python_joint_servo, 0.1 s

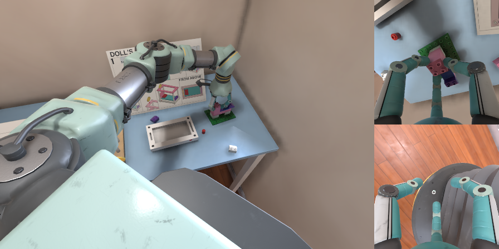R joints -9 15 -50 31 -142 50 95, -93 -237 425, -54 12 -84, 23 97 -1, 60, tips 0 -38 147, 33 19 147, -33 19 147. L joints 77 26 -95 57 -121 91 61, 608 233 862, -3 0 -100, 56 83 -1, 30, tips 0 22 145, 21 -11 145, -20 -11 145. Torso joints 433. Base. Head 34 54. Camera 83 41 1459, 49 33 -81, 56 -83 0
right.servo_j([-0.161, 0.257, -0.875, 0.542, -2.486, 0.868, 1.657])
right.gripper.move(0.060)
right.move_thumb(0.000, -0.038, 0.147)
right.move_index(0.033, 0.019, 0.147)
right.move_middle(-0.033, 0.019, 0.147)
left.servo_j([1.337, 0.453, -1.653, 0.997, -2.107, 1.584, 1.065])
left.gripper.move(0.030)
left.move_thumb(0.000, 0.022, 0.145)
left.move_index(0.021, -0.011, 0.145)
left.move_middle(-0.020, -0.011, 0.145)
torso.move(0.433)
base.move(0.000, 0.000, 0.000)
head.move(0.593, 0.940)

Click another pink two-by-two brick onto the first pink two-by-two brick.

right.servo_j([-0.163, 0.259, -0.875, 0.545, -2.487, 0.867, 1.660])
left.servo_j([1.340, 0.458, -1.655, 1.010, -2.108, 1.588, 1.071])
left.move_thumb(0.000, 0.024, 0.145)
left.move_index(0.022, -0.012, 0.145)
left.move_middle(-0.021, -0.012, 0.145)
